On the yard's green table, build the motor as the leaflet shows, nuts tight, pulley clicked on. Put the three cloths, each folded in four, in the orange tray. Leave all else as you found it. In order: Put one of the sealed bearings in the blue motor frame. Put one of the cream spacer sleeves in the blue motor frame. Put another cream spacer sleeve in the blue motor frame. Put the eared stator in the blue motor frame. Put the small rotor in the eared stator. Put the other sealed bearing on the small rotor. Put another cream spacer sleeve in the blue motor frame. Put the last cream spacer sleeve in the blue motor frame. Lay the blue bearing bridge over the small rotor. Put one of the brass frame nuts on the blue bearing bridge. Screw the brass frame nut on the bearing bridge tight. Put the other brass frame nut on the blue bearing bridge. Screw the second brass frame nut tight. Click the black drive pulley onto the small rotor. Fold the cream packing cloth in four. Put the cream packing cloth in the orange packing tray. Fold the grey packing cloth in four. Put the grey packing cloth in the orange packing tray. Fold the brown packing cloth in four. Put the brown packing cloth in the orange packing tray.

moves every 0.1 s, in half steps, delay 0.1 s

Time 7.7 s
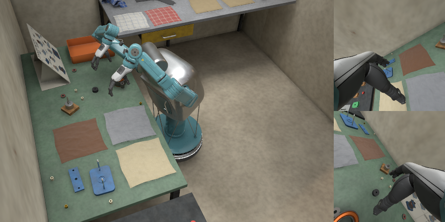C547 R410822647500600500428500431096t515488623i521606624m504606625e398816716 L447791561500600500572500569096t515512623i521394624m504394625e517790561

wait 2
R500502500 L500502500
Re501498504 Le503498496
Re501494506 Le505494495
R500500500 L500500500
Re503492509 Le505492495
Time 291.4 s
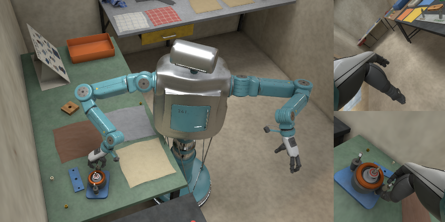C547 R422853481500600500401500487019t515523625i515571625m507544574e407786542 L645807462500600500456500590096t515512623i521394624m504394625e676772544

R500460500
R500456500
R500458500
R500462500
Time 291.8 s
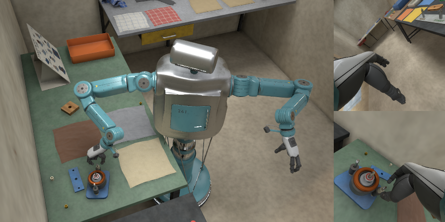C547 R422845481500600500401500487019t515523625i515571625m507544574e406782543 L645807462500600500456500590096t515512623i521394624m504394625e676772544

R500476500
hold
hold
hold
R492500499
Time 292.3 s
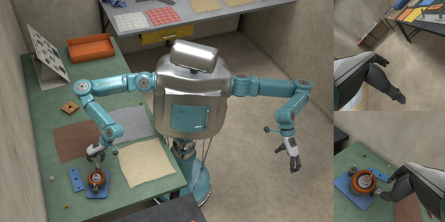C547 R422842481500600500401500487019t515523625i515571625m507544574e406781543 L645807462500600500456500590096t515512623i521394624m504394625e676772544

R484498497500498500500
R474496498500496500500
R464494498500496500500
R454492497500496500500
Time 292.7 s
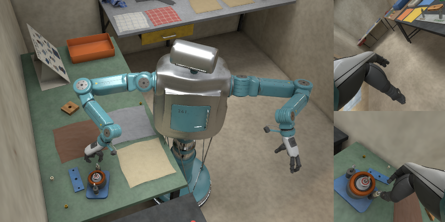C547 R418841481500600500401500485019t515523625i515571625m507544574e405777546 L645807462500600500456500590096t515512623i521394624m504394625e676772544

R446492495500494500500
R438492494500492500500
R430494495500492500500
R426498494500492500500
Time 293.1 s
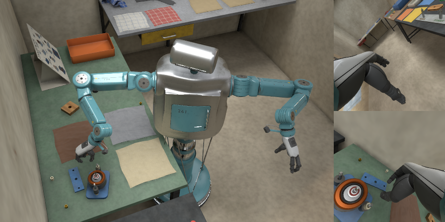C547 R408840480500600500402500481019t515523625i515571625m507544574e405772550 L645807462500600500456500590096t515512623i521394624m504394625e676772544

R426502494500490502500
R426510492500490502500
R427516490498492500500
R429520491498492500500
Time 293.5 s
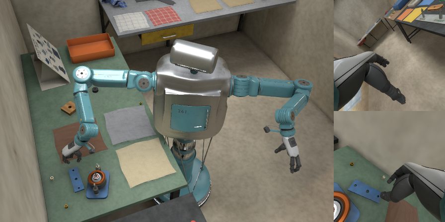C547 R392840478500600501403500475019t515523625i515571625m507544574e405767553 L645807462500600500456500590096t515512623i521394624m504394625e676772544

R428522493500492502500
R430526493500490502500
R433530491500490500500
R438538492500492500500
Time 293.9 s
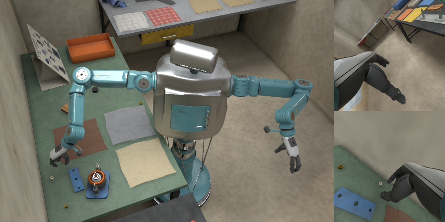C547 R375846476500600500405500468019t515523625i515571625m507544574e405770551 L645807462500600500456500590096t515512623i521394624m504394625e676772544

R447546492500492502500
R460550494498492502500
R472550496498494500500
R482544497500494500500
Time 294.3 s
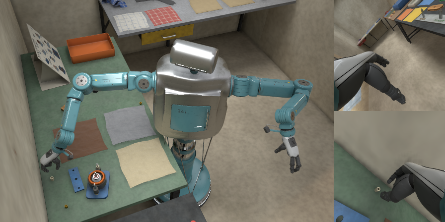C547 R365856475500600500407500462019t515523625i515571625m507544574e405777548 L645807462500600500456500590096t515512623i521394624m504394625e676772544

R490538498
R496530499500498502500
R498522500500498502500
R498510500500498500500
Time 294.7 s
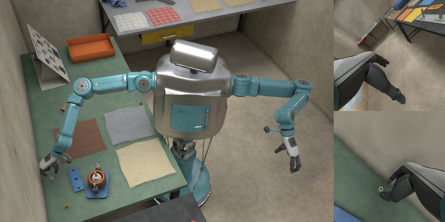C547 R363863474500600500408500460019t515523625i515571625m507544574e405781546 L645807462500600500456500590096t515512623i521394624m504394625e676772544

hold
hold
R500508498t500502500i500498500
R498516498t500504499
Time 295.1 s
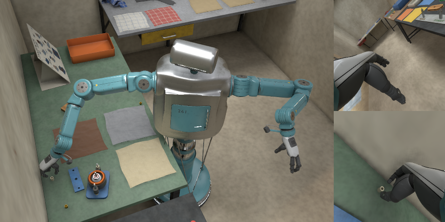C547 R363864474500600500409500459019t515523625i515571625m507544574e406781546 L645807462500600500456500590096t515512623i521394624m504394625e676772544

R496524497t500508498i501494499m500500498
R496526497t500501500i500499500m499500500
R500526498t500504499i501496499m500500499
R500522500t500497501i500501501m500500501
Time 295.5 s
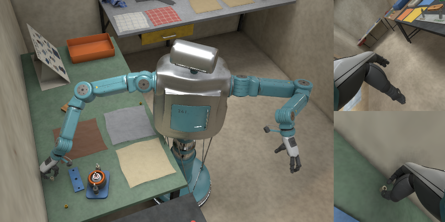C547 R362869474500600500409500459012t515528624i515567625m506544573e407786544 L645807462500600500456500590096t515512623i521394624m504394625e676772544

R500518500t500497501m500500501
R500514500
hold
hold
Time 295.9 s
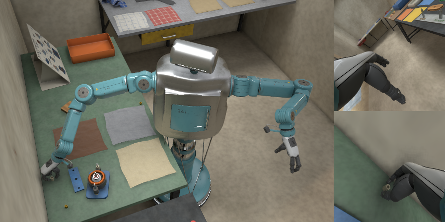C547 R362873474500600500409500459015t515526625i516568626m506544574e407788543 L645807462500600500456500590096t515512623i521394624m504394625e676772544

hold
Rt500506500i500494500
hold
Rt500506500i500494500
Rt500505500i500494500
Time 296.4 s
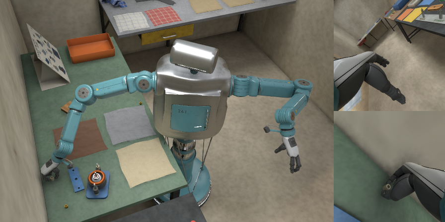C547 R362873474500600500409500459008t515530625i516563626m506544574e407788543 L645807462500600500456500590096t515512623i521394624m504394625e676772544

Rt500505500i500494500
Rt500505500i501493500
Rt500503499i501495499
Rt501508497i502491496m500500498
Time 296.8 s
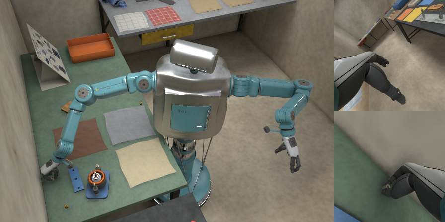C547 R362873474500600500409500459004t515533625i515560627m506544574e407788543 L645807462500600500456500590096t515512623i521394624m504394625e676772544

Rt501513495i502487494m500500497
Rt501514495m500500497
Rt501515496i502487496m500500497
Rt501514496m500500497
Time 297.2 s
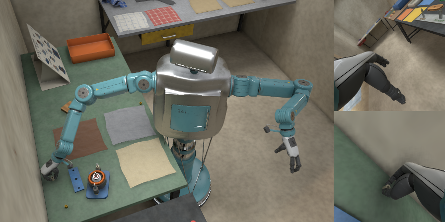C547 R362873474500600500409500459002t515534624i516558625m506544571e407788543 L645807462500600500456500590096t515512623i521394624m504394625e676772544

Rm500500497
Ri502486495m500500497
hold
R500496500m500500497
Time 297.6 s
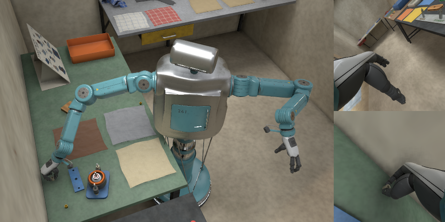C547 R362873474500600500409500459002t515534624i516558626m506544567e407788543 L645807462500600500456500590096t515512623i521394624m504394625e676772544

R500488500500502500500
R500478500
R500468500500502500500t502513496m500500497
R502458498500504500500
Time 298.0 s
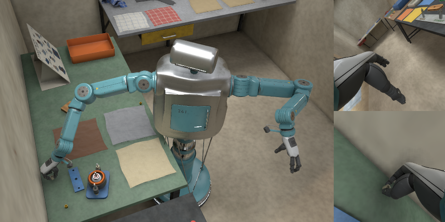C547 R362870474500600500408500460002t515534624i516558626m506544565e407786544 L645807462500600500456500590096t515512623i521394624m504394625e676772544

R509452497500506500500
R515444496500506500500
R523436494500506500500
R532434491500506500500
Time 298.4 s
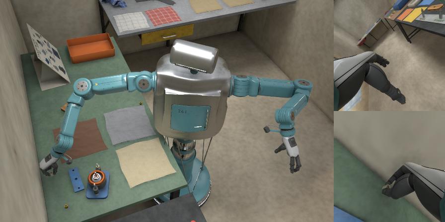C547 R365859473500600500407500463002t516534624i516558626m506544563e405780546 L645807462500600500456500590096t515512623i521394624m504394625e676772544

R540436490500508500500
R542440490500508500500
R542440488500508498500
R547444485500508498500
